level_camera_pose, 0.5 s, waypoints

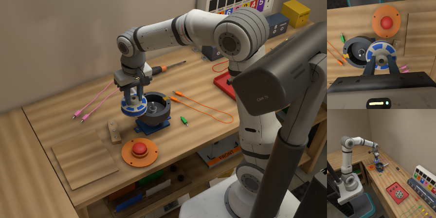R -75 902 943, -1 100 0, -85 -1 -52, 31. Base. Camera 1920, 2 71 71, 100 -2 0
R481725486499600500415499448031 B500500500

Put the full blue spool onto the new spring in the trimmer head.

R497728497500600500415500448000
